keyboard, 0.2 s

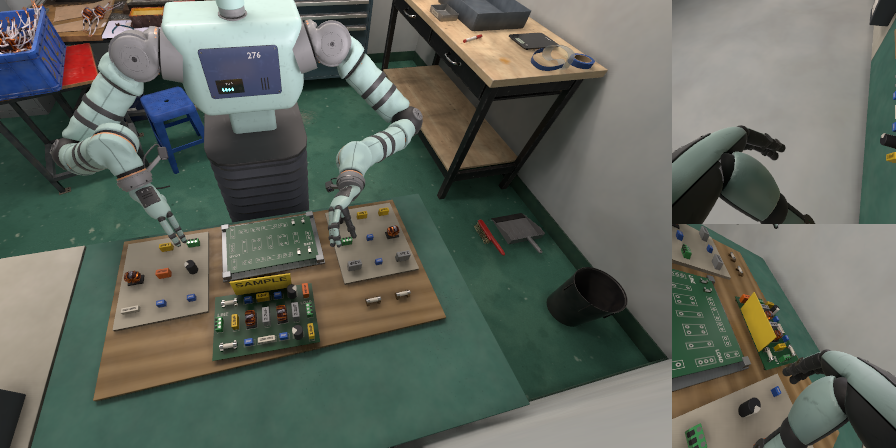R -358 599 426, 0 100 0, 62 0 -79, 81, tips 13 -10 103, 20 89 104, 5 90 105. L 45 555 377, 20 62 -76, 45 63 63, 81, tips 13 10 103, 20 -89 104, 5 -89 105. Base. Camera 757, 4 80 60, 100 -5 0

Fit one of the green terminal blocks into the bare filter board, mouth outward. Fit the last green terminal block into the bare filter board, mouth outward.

L> d14 f13 w18 i10 q6 j7
